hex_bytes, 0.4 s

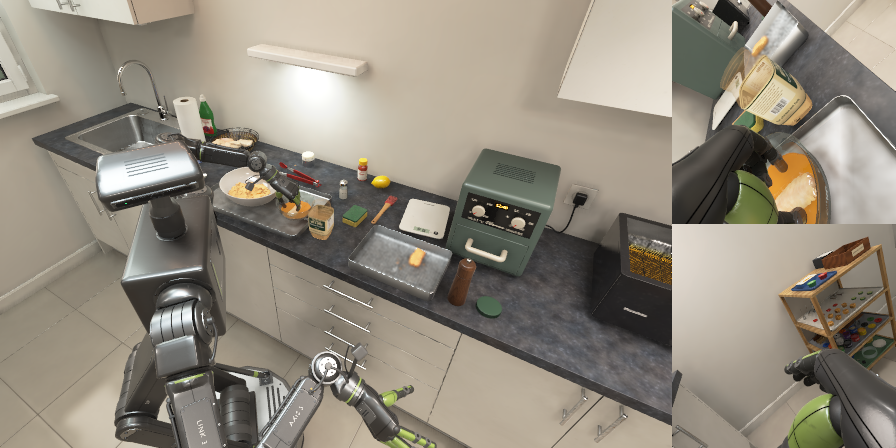R 181 801 337, 89 43 18, 19 0 -98, 96, tips 15 -12 123, 21 106 124, 4 106 126, -13 107 121, -27 101 104. L -171 849 1144, 10 98 19, -92 2 39, 26, tips 15 -18 124, 16 -75 125, 6 -44 74, -10 -40 65, -22 -40 59. Base. Camera 911, 0 63 77, 100 -1 0

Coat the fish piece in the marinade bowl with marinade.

8017FD8058008008000008008008008008008008008008008008008008008008008417FB949800800800AE4800800800800800800800800800800800800800800800800800800
